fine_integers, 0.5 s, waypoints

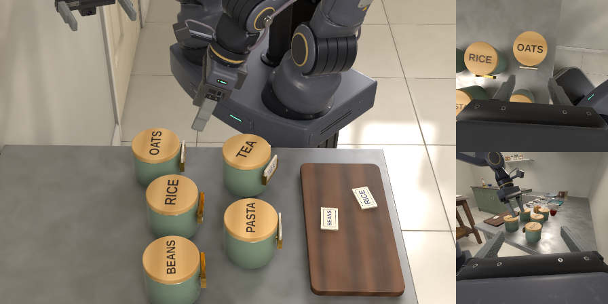R 411 -76 202, 28 95 -11, 96 -27 10, 110. L 422 213 142, 31 -22 -92, -69 -73 -6, 64. Camera 1056 937 903, -52 -53 -67, -72 70 0
41052,-7638,20195,-14640,-12222,-14180,11000,42230,21327,14171,27767,-11234,5770,6368

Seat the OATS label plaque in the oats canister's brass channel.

41070,-7748,20187,-14643,-12219,-14193,11000,38441,21260,17473,28974,-11368,5705,6368
